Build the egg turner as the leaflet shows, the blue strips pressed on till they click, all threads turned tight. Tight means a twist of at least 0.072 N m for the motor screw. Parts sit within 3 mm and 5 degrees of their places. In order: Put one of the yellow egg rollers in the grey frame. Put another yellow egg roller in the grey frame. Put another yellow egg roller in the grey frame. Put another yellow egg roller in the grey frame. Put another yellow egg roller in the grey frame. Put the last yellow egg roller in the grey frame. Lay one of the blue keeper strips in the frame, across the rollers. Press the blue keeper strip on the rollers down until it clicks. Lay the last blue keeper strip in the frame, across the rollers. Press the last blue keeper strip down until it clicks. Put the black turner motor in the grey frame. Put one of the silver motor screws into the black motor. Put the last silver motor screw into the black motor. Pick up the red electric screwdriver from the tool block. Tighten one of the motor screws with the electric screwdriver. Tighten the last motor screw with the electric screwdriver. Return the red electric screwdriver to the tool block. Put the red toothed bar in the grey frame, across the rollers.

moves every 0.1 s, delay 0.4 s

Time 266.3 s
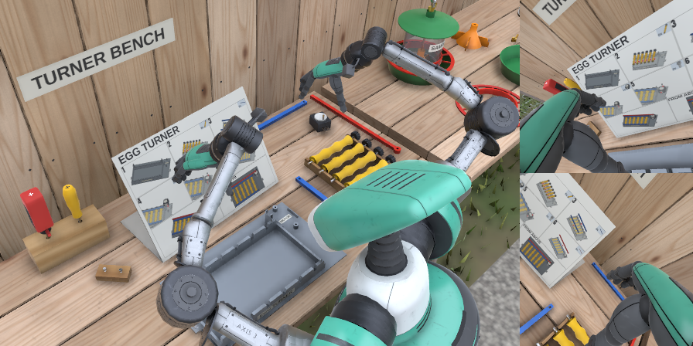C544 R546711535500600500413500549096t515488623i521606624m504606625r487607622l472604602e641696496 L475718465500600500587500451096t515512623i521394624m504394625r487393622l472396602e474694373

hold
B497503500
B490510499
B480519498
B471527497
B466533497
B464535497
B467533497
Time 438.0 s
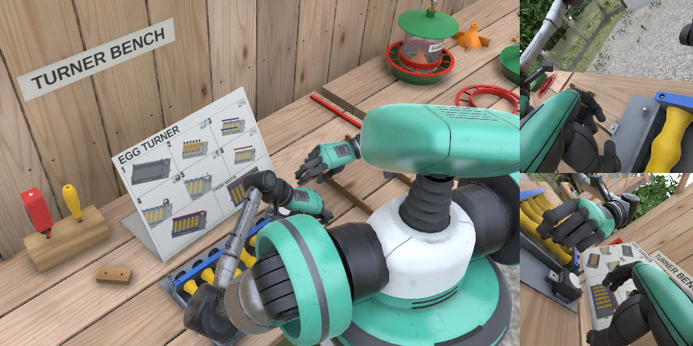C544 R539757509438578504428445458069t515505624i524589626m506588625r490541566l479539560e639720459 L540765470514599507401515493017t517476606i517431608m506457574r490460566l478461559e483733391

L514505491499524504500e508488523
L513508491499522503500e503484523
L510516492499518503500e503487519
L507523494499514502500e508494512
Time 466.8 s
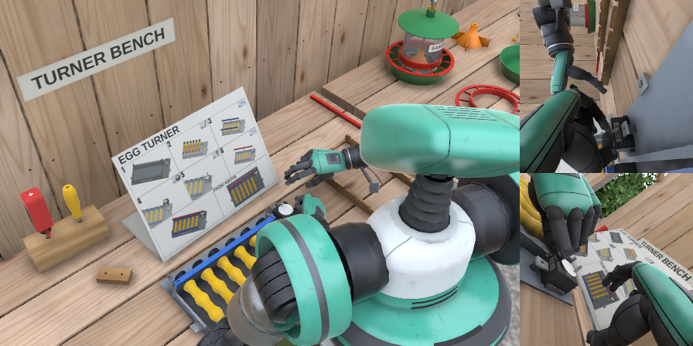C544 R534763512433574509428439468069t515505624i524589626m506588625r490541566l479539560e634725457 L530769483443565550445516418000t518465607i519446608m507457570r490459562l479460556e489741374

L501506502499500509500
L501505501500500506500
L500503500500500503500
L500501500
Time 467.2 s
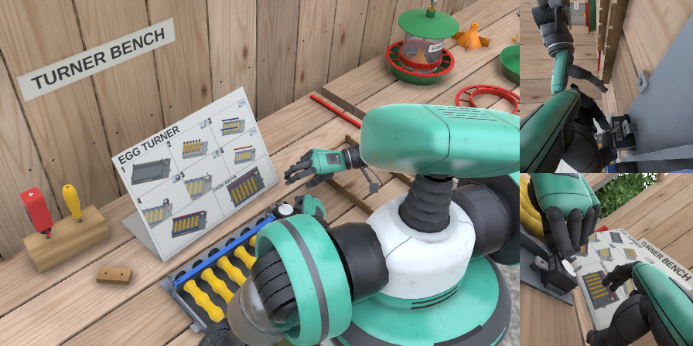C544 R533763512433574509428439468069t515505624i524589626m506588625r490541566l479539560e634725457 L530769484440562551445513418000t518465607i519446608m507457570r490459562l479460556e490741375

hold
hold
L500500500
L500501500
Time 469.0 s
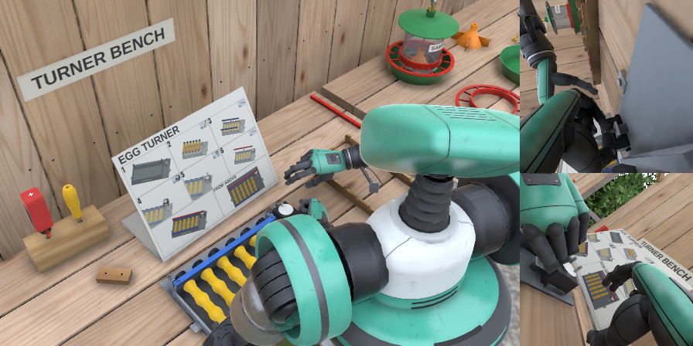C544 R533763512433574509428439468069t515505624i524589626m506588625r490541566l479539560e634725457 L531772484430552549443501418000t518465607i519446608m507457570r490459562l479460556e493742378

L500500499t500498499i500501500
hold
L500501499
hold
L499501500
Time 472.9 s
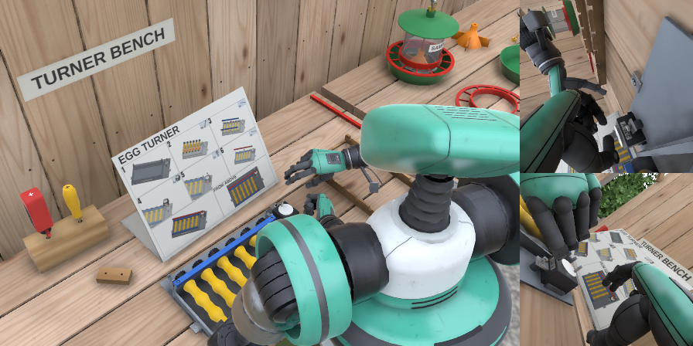C544 R534763512433574509428439468069t515505624i524589626m506588625r490541566l479539560e634725457 L533765482428549549443498418007t518469606i518437608m506456574r490460566l478461559e495742378

hold
R499481506495501490500 L499487499500499499500
R497465512489501479500 L497473497500497497500e498498503
R496467515487501475500 L491468493501492492500e499499500
R497482515487502475500 L484470488501487487500
R496497515486502475500 L481473485501484485500
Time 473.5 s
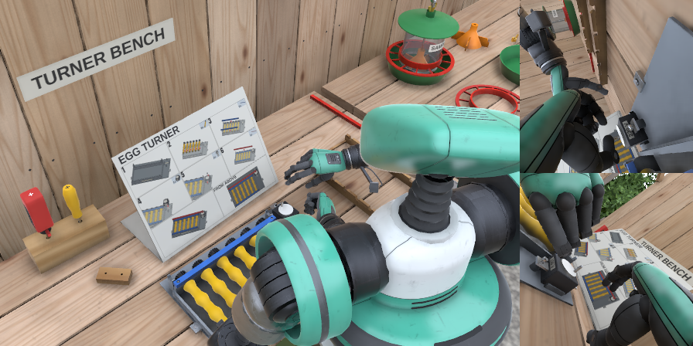C544 R534763512435575508427440469069t515505624i524589626m506588625r490541566l479539560e634725457 L533764482428549548443497418007t518469606i518437608m506456574r490460566l478461559e495742378

R496506513487501476500 L481474484501483484500
R497506508492501485500 L481475484501482483500
L480475483501482484500
L481475483501482484500
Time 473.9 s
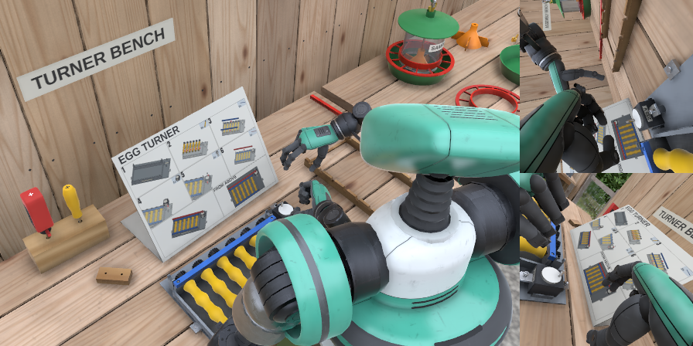C544 R533752518466594493409465479069t515505624i524589626m506588625r490541566l479539560e630710469 L529751478429559539456506411007t518469606i518437608m506456574r490460566l478461559e495742378

L482477484501483485500
L489486490500490491500
L495495497
L499499500500499500500
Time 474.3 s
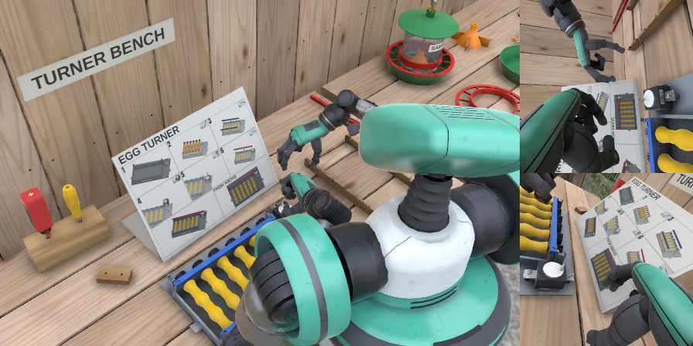C544 R533754520483597483403480483069t515505624i524589626m506588625r490541566l479539560e618704474 L520741470438575523483515403007t518469606i518437608m506456574r490460566l478461559e499744375

hold
hold
hold
hold
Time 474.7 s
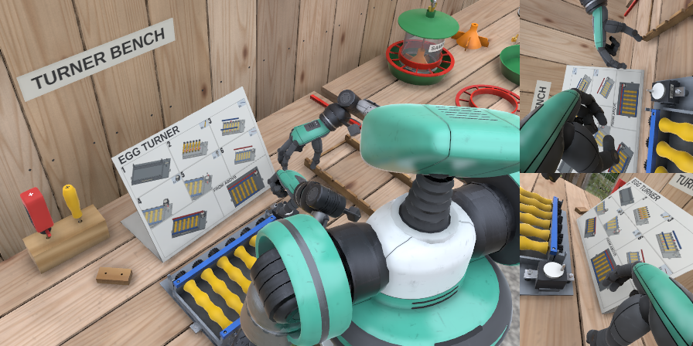C544 R533754520483597483403480483069t515505624i524589626m506588625r490541566l479539560e618704474 L517736466445582516497517401007t518469606i518437608m506456574r490460566l478461559e503744374

Lt500500501i499499502m500500501
Lt500507509i499490511m500499512
Lt500522517i500475517m499491532
Lt501535515i504465513m498462546
Lt500535507i506473505m501439536
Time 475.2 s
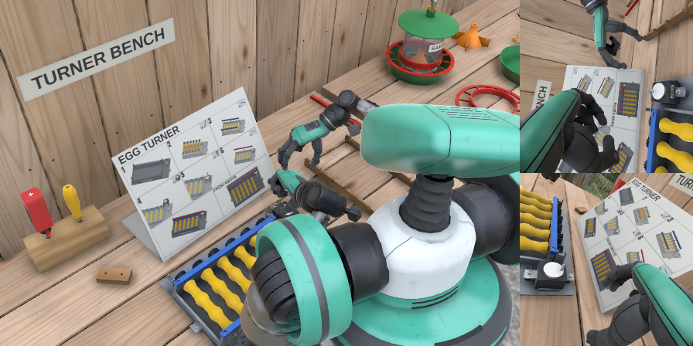C544 R533754520483597484404480483069t515505624i524589626m506588625r490541566l479539560e618704474 L517736466445582516497517401007t518469606i518437608m506456574r490460566l478461559e503744375

Lt497522500m502450517
Li503493499m502472502
hold
hold
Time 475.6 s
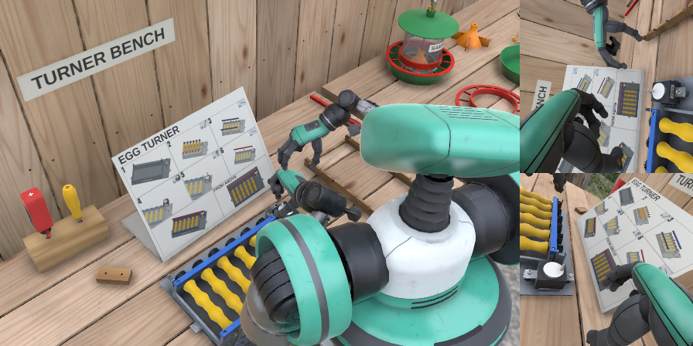C544 R533754520483597483404480483069t515505624i524589626m506588625r490541566l479539560e618704474 L517736467445582516497517401047t518490623i518411625m505446608r490460566l478461559e503744375

hold
hold
L481488503500498498500t500490501i500505501m500506500e487496510
L462476506500495496500t500485501i500511501m500512500e482494515
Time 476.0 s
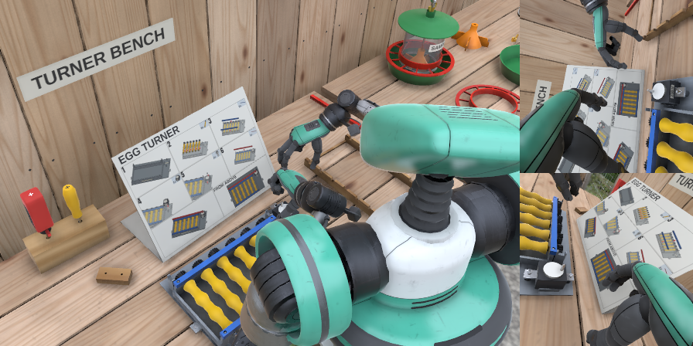C544 R533754520483597483404480483069t515505624i524589626m506588625r490541566l479539560e618704474 L517736467445582516497517401096t515512623i524394624m506394625r490460566l478461559e503744375

L453472508500494495500t500485500i500512500m500512500e484493517
R500500500 L453473508500494495500t500490500i500511500m500512500e483492517
L454472507501495495500i500504500m500505500e484491518
L455472506501495495500i500505500m500505500e487491519
L455473506501494495500t500496500i500501500m500501500
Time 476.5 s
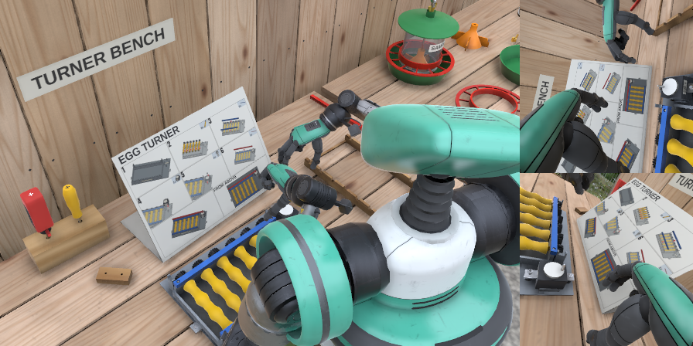C544 R533754520483597484404480483069t515505624i524589626m506588625r490541566l479539560e618704474 L506730468448584513502517401082t515500624i523403626m506403625r490460566l478461559e498742380

L454474505500494495500t500496500r500500499l501500499
L453475505500494495500t500499500i500501500m500501500r500500501l501500500
L452477504501494495500t500502500i500502500m500502500
L451478503501493495500r500500501l500500501
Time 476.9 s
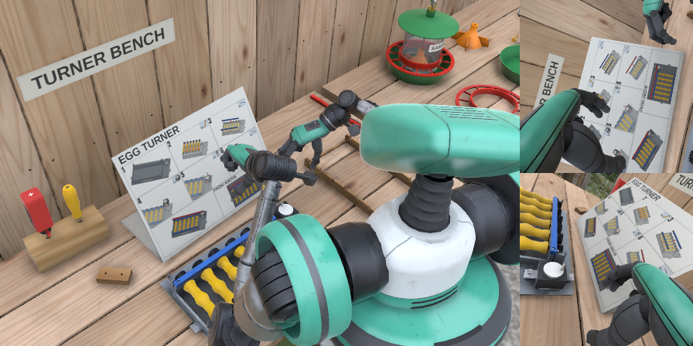C544 R533754520483597484404480483069t515505624i524589626m506588625r490541566l479539560e618704474 L487719471454588510511517402067t515493624i523412625m506411625r490460566l478461559e491738388

L451480502501493494500
L450482501501493494500m500501500
L449483500501493495500
L448486499501493495500
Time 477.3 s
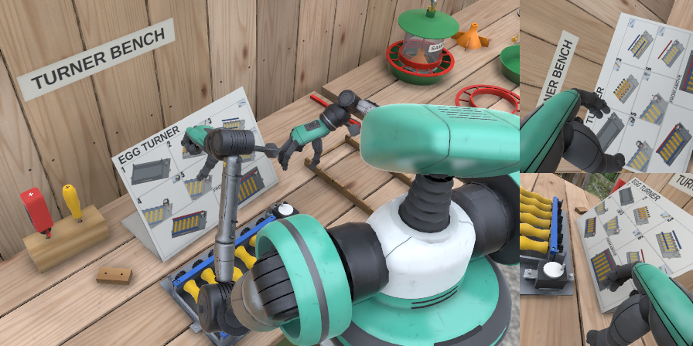C544 R533754520483597484404480483069t515505624i524589626m506588625r490541566l479539560e618704474 L469710473460591506520516403064t515491624i523413625m506412625r490460566l479461559e487734395

L448489497501493494500
L448492495501493494500
L448496493500493494500
L448501490501493494500
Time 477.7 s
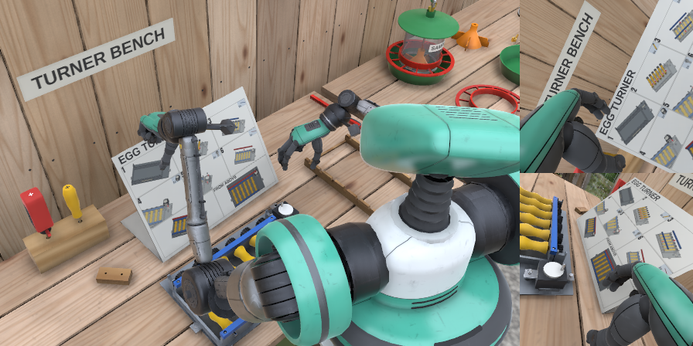C544 R533754520483597484404480483069t515505624i524589626m506588625r490541566l479539560e618704474 L447702474468595503531514406064t515493624i523413625m506413625r490460566l479461560e480726401

L448505488501493494500
L449509486501493494500
L451513485500493494500
L451514484500492494500
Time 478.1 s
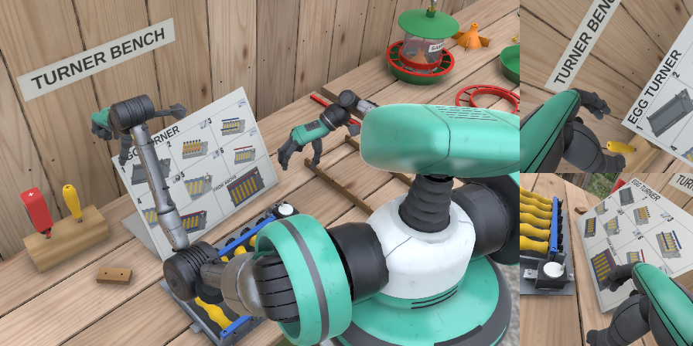C544 R533754520483597484404480483069t515505624i524589626m506588625r490541566l479539560e618704474 L425699472478597501542510410064t515493624i523413625m506414625r490460566l479461560e472717404

L451515484501492494500
L452516484501493494500
L455518485500493495500
L466525489500495497500
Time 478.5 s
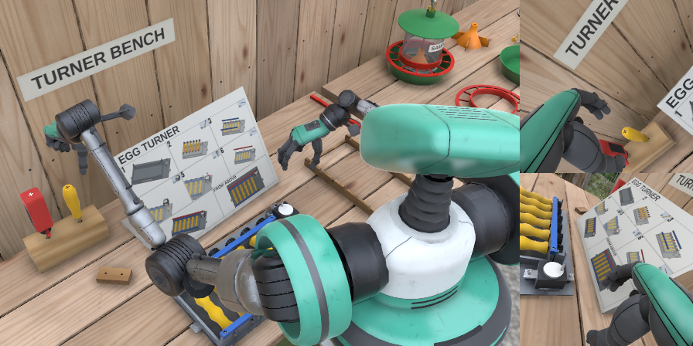C544 R533754520483597484404480483069t515505624i524589626m506588625r490541566l479539560e618704474 L403702466488599499552506415064t515493624i523413625m506414625r490460566l479461560e465711402

L479530493500497499500
L491521497500498500500
hold
L500500500
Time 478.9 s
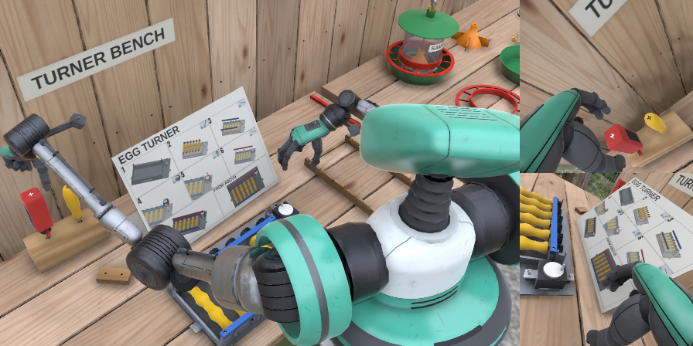C544 R533754520483597484404480483069t515505624i524589626m506588625r490541566l479539560e618704474 L383709460498600499561500421064t515493624i523413625m506414625r490460566l479461560e458702400

hold
L500502500
L499514502500501500500
L498527505
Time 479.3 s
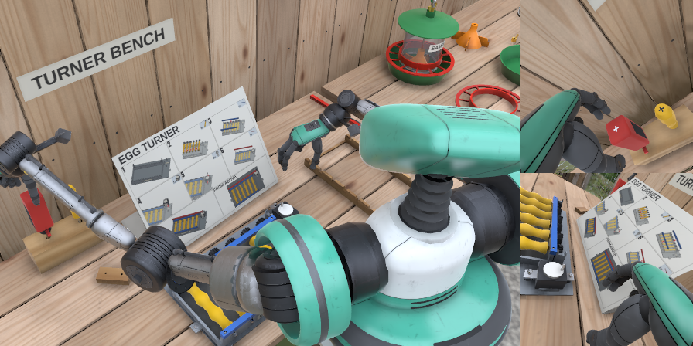C544 R533754520483597483404480483069t515505624i524589626m506588625r490541566l479539560e618704474 L377718458500600500564500423064t515493624i523413625m506414625r490460566l479461560e457702398

L497533507499501499500
L498531506
L499519504500501500500
hold
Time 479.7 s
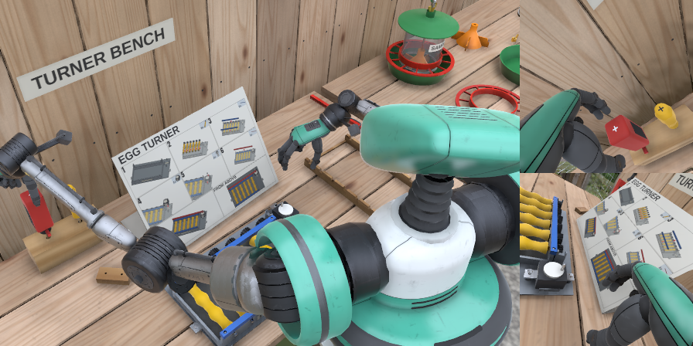C544 R533754520483597484404480483069t515505624i524589626m506588625r490541566l479539560e618704474 L377720458500600500563500423064t515493624i523413625m506414625r490460566l479461560e457702398

hold
hold
hold
hold
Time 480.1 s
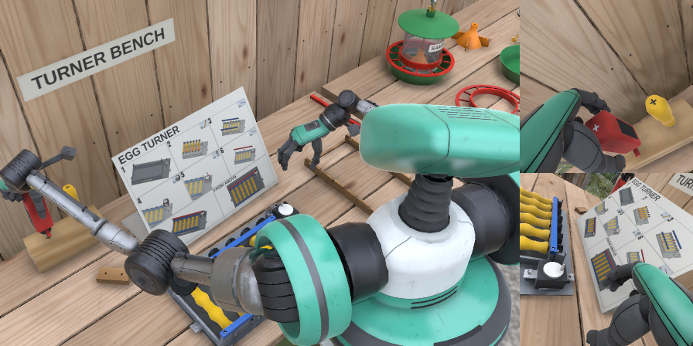C544 R533754520483597483404480483069t515505624i524589626m506588625r490541566l479539560e618704474 L376733461501600499562498422064t515493624i523413625m506414625r490460566l479461560e458704398

Lt500495500i500505500m500505500
hold
Lt500495500i500505500m500505500
Lt500495500i500505500m500505500
Li500505500m500505500
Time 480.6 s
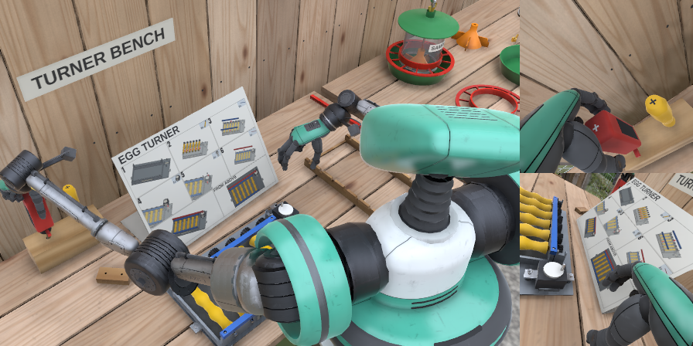C544 R533754520483597483404480483069t515505624i524589626m506588625r490541566l479539560e618704474 L376732461501600499562499422062t515492624i523414625m506415625r490460566l479461560e458704398

Lt499496500i500505500m500505500
Lt499496500i500505500m500505500
Lt500496500i500505500m500505500
Lt500496500i500505500m500505500
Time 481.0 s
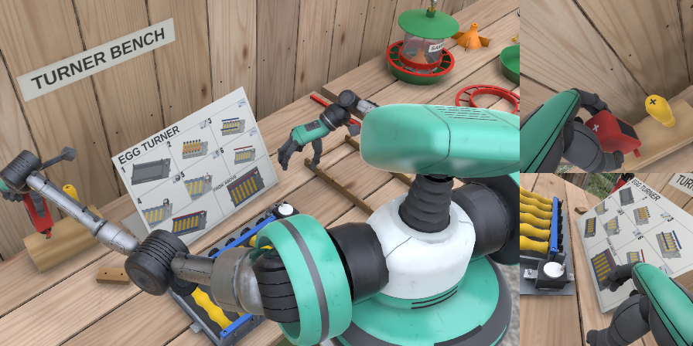C544 R533754520483597483404480483069t515505624i524589626m506588625r490541566l479539560e618704474 L376732461501600499562499422050t516486624i523421625m506421625r490460566l479461560e458704398

Lt500496500i500505500m500499500
Lt501492499i500504499m500504499r500500499
Lt502473493i499512497m500513496r500500497l500500498
Lt504458484i498521494m499521492
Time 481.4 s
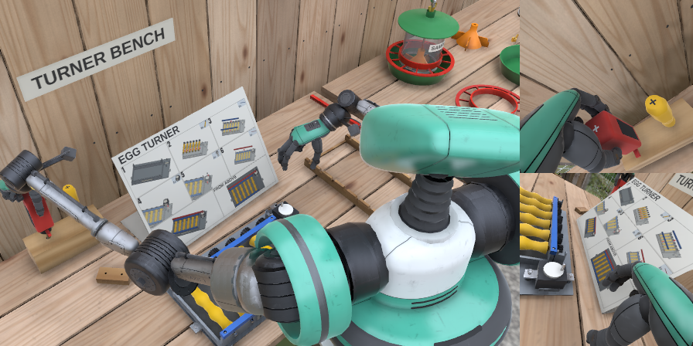C544 R533754520483597483404480483069t515505624i524589626m506588625r490541566l479539560e618704474 L376732461501600499562499422040t515482624i523427626m506427625r490460566l479461560e458704398

Lt505454480i497524492m499522491r500500497l501500497
L500491500t505454479i497526491m499524490r500500497
L501476500r500500497l501499497
L500464499r500500497
L501460499m499525490r500500497l500500498
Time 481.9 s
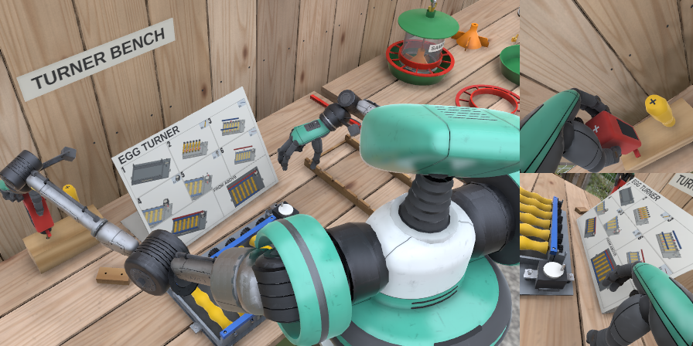C544 R533754520483597483404480483069t515505624i524589626m506588625r490541566l479539560e618704474 L376732461501600499562499422036t515479624i524428625m506428625r490460564l478461558e458704398

L501460499l500500498
L501461499r500499497l500500498
L501470500
L501485500l500499498
